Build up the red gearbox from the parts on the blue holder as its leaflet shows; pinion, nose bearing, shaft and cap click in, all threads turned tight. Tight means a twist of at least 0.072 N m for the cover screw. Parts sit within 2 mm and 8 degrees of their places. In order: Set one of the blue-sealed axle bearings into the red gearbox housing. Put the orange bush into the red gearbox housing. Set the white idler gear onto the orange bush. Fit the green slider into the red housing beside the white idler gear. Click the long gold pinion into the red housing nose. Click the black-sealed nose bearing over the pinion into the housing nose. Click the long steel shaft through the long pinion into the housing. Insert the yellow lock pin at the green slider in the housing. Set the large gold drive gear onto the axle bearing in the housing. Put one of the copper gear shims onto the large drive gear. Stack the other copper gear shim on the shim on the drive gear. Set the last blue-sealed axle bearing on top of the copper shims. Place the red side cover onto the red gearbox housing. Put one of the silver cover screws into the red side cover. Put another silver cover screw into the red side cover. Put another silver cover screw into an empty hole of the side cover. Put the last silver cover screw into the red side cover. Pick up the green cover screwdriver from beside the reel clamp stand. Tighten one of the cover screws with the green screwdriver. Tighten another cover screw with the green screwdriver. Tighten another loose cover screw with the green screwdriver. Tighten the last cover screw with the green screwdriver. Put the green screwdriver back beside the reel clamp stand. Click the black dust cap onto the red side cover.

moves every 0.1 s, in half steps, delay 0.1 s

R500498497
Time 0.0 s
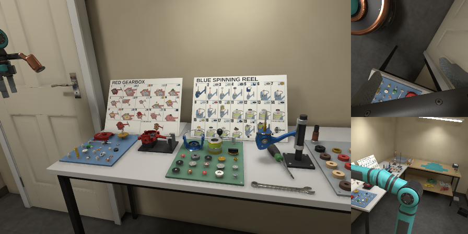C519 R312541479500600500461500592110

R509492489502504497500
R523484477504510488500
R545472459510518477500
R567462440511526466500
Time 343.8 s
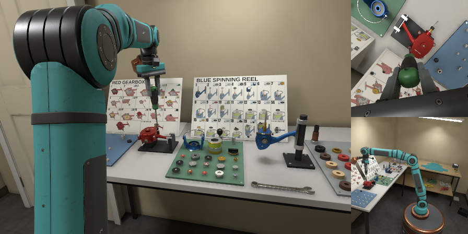C519 R472552473500600500413500451031

R500500497502646501500
R498500499500646500500
R498500499500646500500
R498500499500646500500
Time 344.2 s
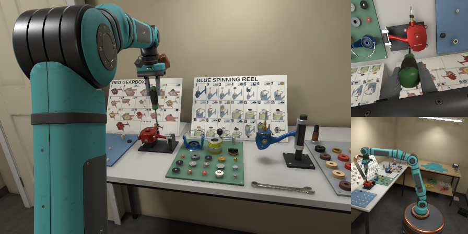C519 R471552473500600500404500528031

R498500499501646498500
R498500499501646498500
R500500500500646500500
R500500500500646500500
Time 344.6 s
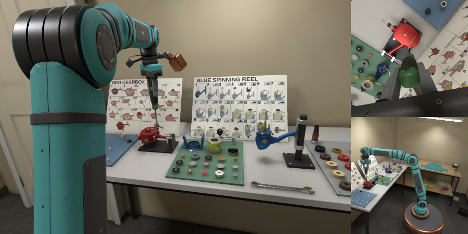C519 R471552473500600500453500588031

R500500500500646500500
R500500500500646500500
R500500500500644500500
R502500501500626500500
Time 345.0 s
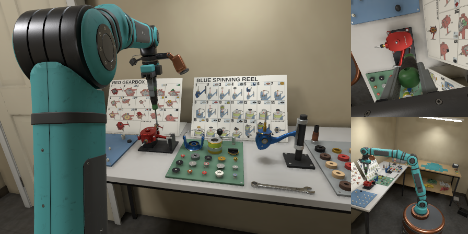C519 R471552473500600500531500595031

R503500500500598500500
R501500498500562500500
R501500498500534500500
hold
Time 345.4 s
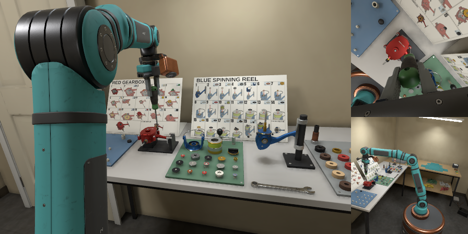C519 R471552473500600500573500568031

hold
hold
hold
R500498497503498500500
R500496497503494500500
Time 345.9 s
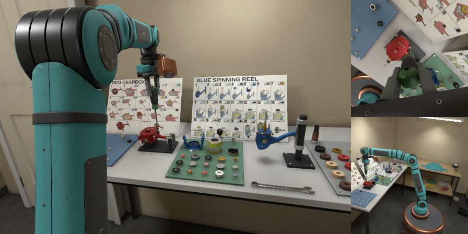C519 R471552473500600500575500566031

R501494498500492500500
R501492498500492500500
R501486498
R500480497
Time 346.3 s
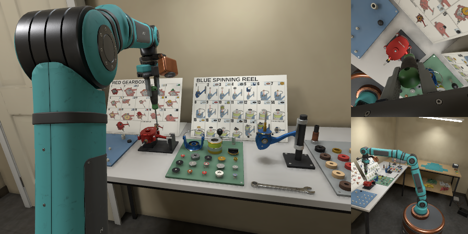C519 R471552473500600499573500568031

R500476497
R498476499502492501500
R498476499502454501500
R497476498500410500500
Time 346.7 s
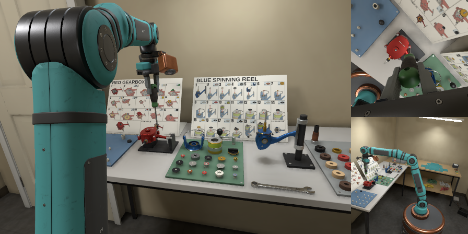C519 R471549473500600500572500569031

R497476498500376500500
R494478498500362500500
R487482500501356498500
R478486503503354500500
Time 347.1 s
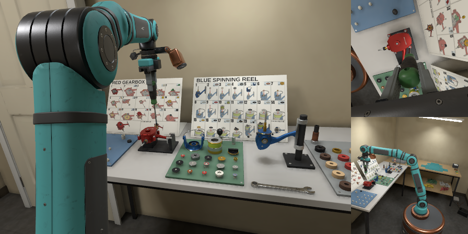C519 R470546474500600499523501597031

R469490504502352501500
R465492506500352500500
R465492506500352500500
R467492507500352500500
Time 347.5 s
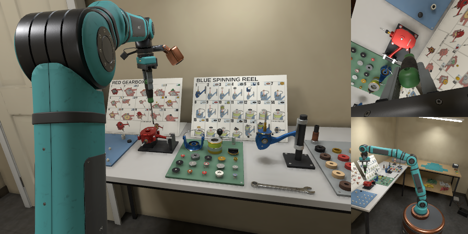C519 R466544475500600500446500584031

R469496507502352501500
R475500506502352501500
R479502504502352501500
R481502505500352500500
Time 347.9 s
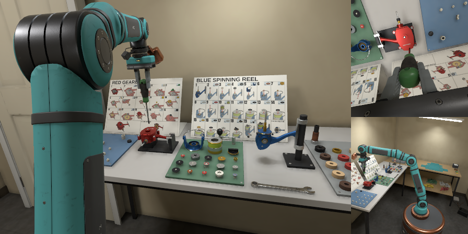C519 R461544476501600500402501517031

R481502505500352500500
R481504505499352502500
R488506503499352502500
R494508501499352502500
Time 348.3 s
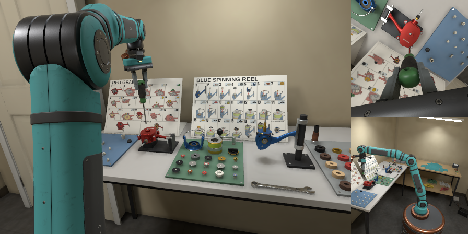C519 R458545477501600500420501440031

R498510499500352500500
R500510500500352500500
R500512500500352500500
R500512500500360500500
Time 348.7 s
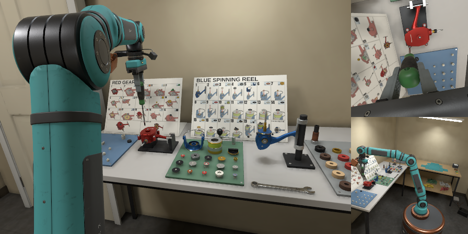C519 R457547478500600501489501401031

R500508500498398499500
R501502498498442499500
hold
hold
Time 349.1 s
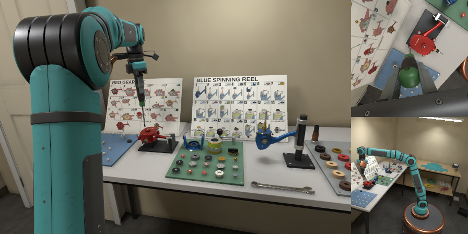C519 R457549478500600500549500413031

hold
hold
R500500497
R498502496
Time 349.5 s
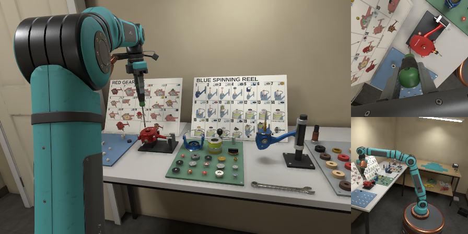C519 R457549478501600500552500415031

R498504496
R500504497
R501506498
R501506498
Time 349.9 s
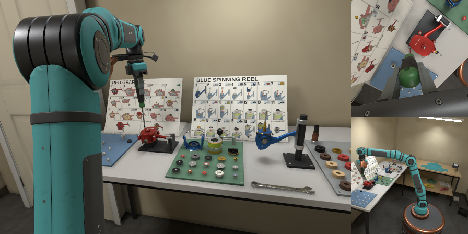C519 R456550478501600500552500415031

R502504497
hold
hold
hold
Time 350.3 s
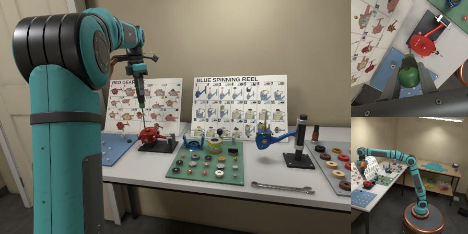C519 R456551478501600500552500415031

R501502498499522502500
R502502497499550502500
R502502497499588502500
R504502495500618500500
